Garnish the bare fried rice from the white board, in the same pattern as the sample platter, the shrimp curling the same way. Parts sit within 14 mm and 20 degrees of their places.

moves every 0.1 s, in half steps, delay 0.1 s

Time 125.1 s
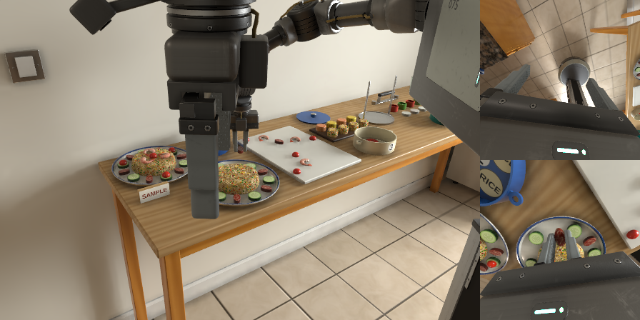C527 R504634521501600500600499505019e553536541 L496543322500600500506500600110e550463293

R490506494
hold
hold
hold
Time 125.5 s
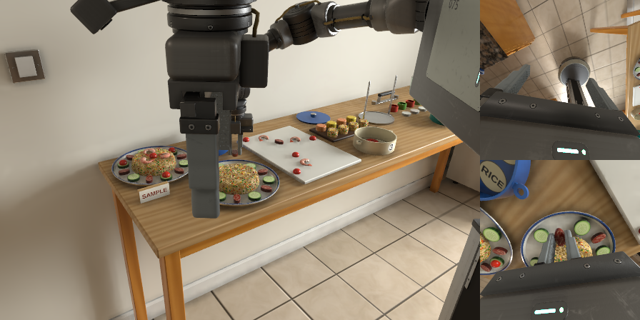C527 R501636520500600500600500504019e550537539 L496542323500600500506500600110e550463293

R500524502500502500500
R500548504
R502556504
R500544502
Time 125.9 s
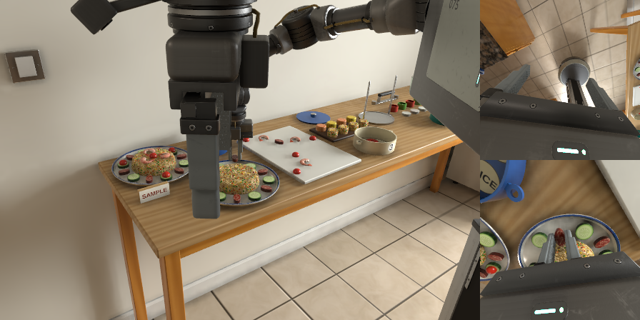C527 R501642520500600500600500503019e550540537 L496542322500600500506500600110e550463293

R500528500
R500512500502500500507
hold
hold
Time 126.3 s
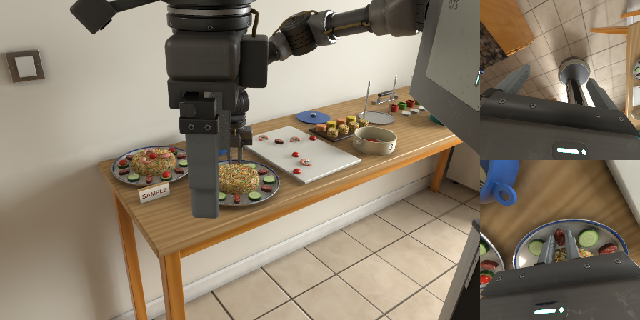C527 R501647520500600501600500503024e549544535 L496542323500600500506500600110e550463293

hold
hold
hold
hold
R500486498498500500500
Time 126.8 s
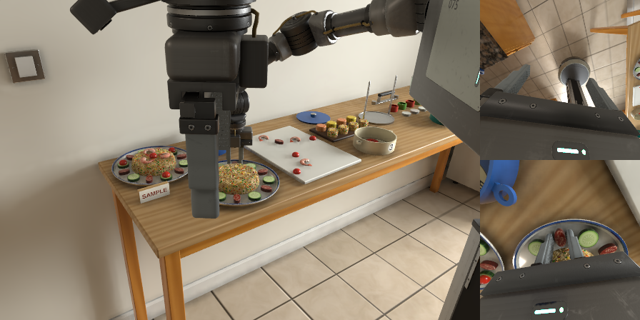C527 R501647520500600501600500503026e549544535 L496542323500600500506500600110e550463293

R502474498
R508462506498492502500
R519456517500484500503
R536456541500474500500e534458545
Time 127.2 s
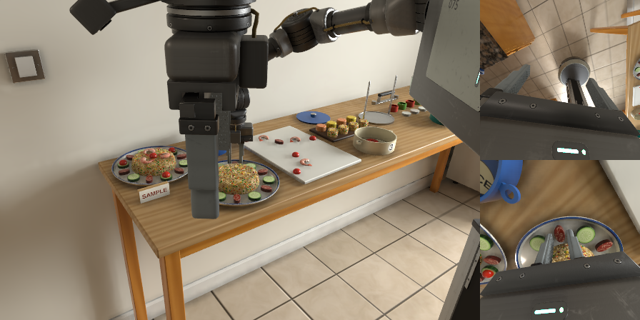C527 R501643520500600500600500505026e551541538 L496543322500600500506500600110e550463293

R554464558500466500500
R567474569500464500500
R567484571500464500500
R567490571500462500500
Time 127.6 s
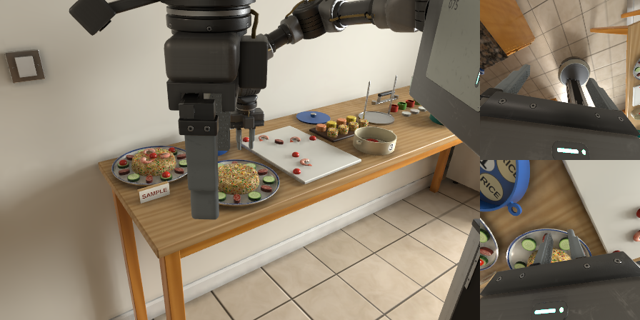C527 R511635531499600500597500526029e561534548 L496543322500600500506500600110e550464293

R567494571500462500500
R567498571500462500500
R567502571500464500500
R567504571500464500500
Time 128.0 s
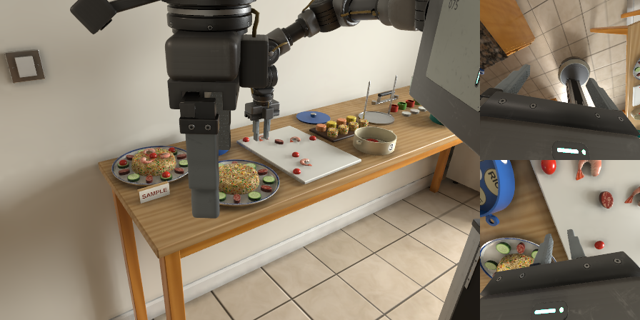C527 R525633546499600500586501551029e575530558 L496542323500600500506500600110e550463293

R565508567500462498500
R554510558500462498500
R542512544500464500500
R527512531500470500500
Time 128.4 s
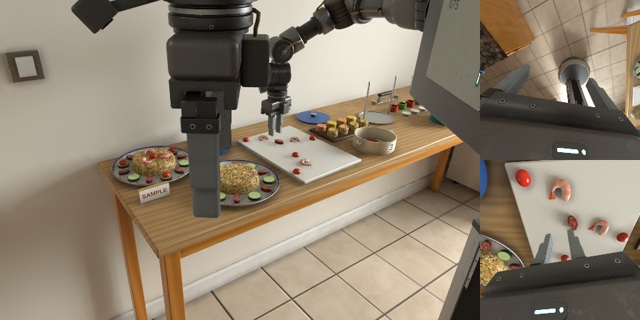C527 R538635559500600499569500572029e587529563 L496542323500600500506500600110e550463293

R517512517500478500500
R506508506
R502504502500496500500
R500500500
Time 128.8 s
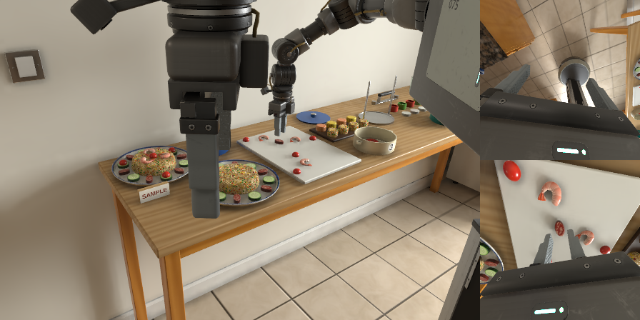C527 R542637564500600499557501582029e590529563 L496542323500600500506500600110e550463293

hold
hold
R498516500502502500500
R496532500e482512493
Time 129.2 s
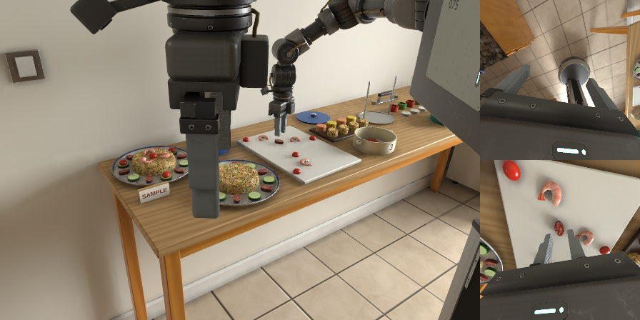C527 R542638564500600499556500583029e590529563 L496542323500600500506500600110e550463293

R496540500e480516491
R498536502500502502497e482512493
R500524502500502502496e492510496
R500510500
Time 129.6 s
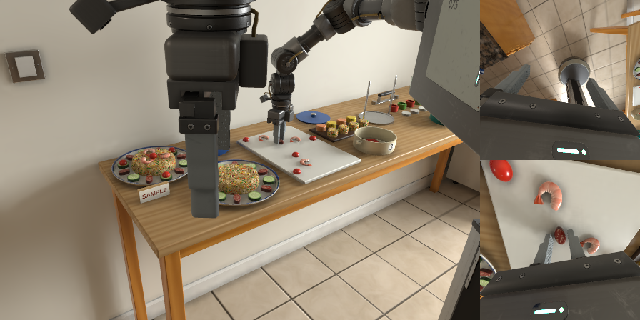C527 R542645564500600500557500582025e586532562 L496542323500600500506500600110e550463293

R502502500500500500497
R502500500
R500500500500500500497
hold
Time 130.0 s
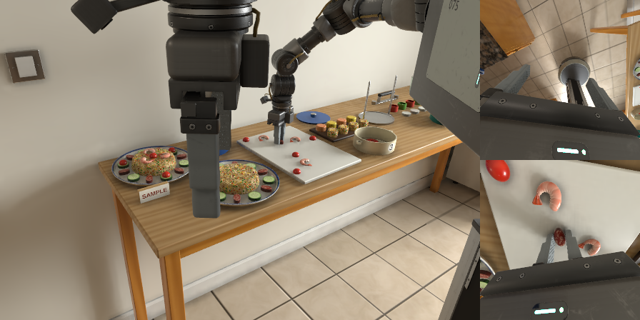C527 R542646564499600500557500582021e586533562 L496542323500600500506500600110e550464293

hold
R500500500500500500497
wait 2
R502488500
R500476498500498498500
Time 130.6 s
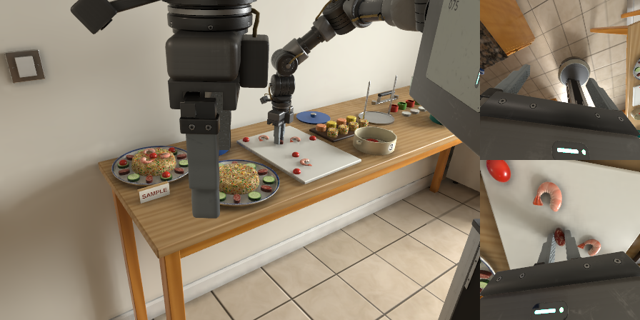C527 R542646564499600500557500582019e586533562 L496542323500600500506500600110e550464293

R487462486
R471454473
R448458452500498500500
R429466433500496500500
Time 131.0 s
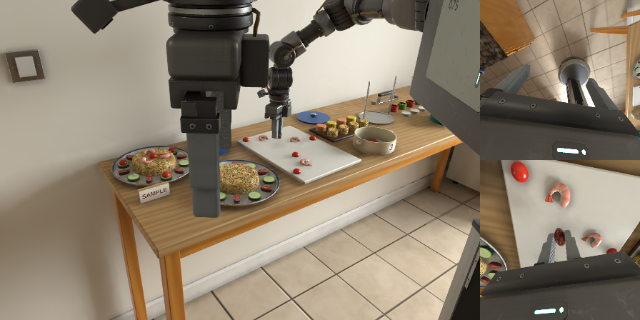C527 R538638561500600500557500582019e586530562 L496542323500600500506500600110e550464293

R417476421500494498500
R415484421
R415490419500496500500
R417492421500496500500e416502447
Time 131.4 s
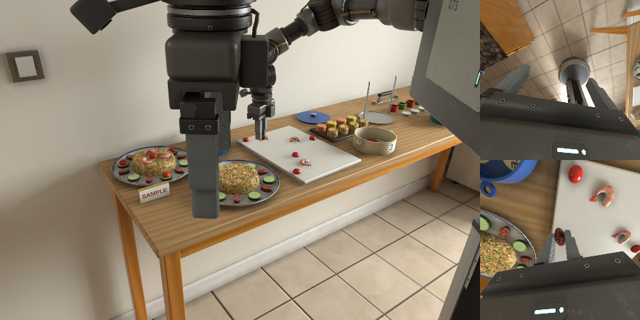C527 R521633545501600500554500584019e572530556 L496543323500600500506500600110e550464293

R417494421500496500500e414500439
R415496421500496500500
R415498419500496502500
R415502419500496500500
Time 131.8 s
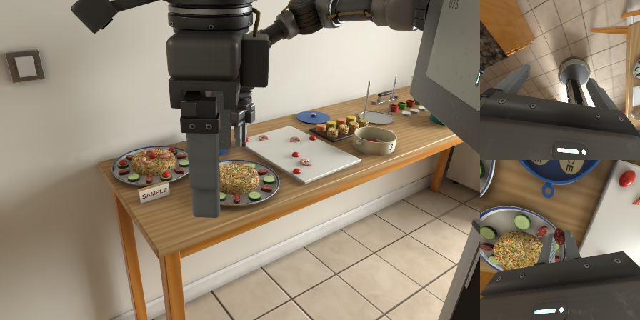C527 R503632529501600500552500586019e555530544 L496542323500600500506500600110e550463293

R419504423502496500500
R423506425500496500500
R433508437500496502500
R446510450500496502500
